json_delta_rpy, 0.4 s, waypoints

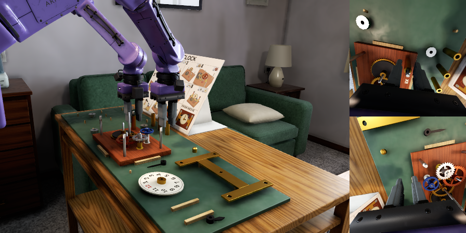R 561 -77 890, 0 0 -100, -100 0 0, 22. L 519 78 866, 0 0 -100, 100 1 0, 28. Base. Camera 109 -820 1179, 52 80 -30, 84 -54 3

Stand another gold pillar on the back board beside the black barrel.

{"right": {"position": {"x": 0.1, "y": 0.0, "z": 0.0}}, "left": {"position": {"x": -0.1, "y": 1.0, "z": 16.5}}}
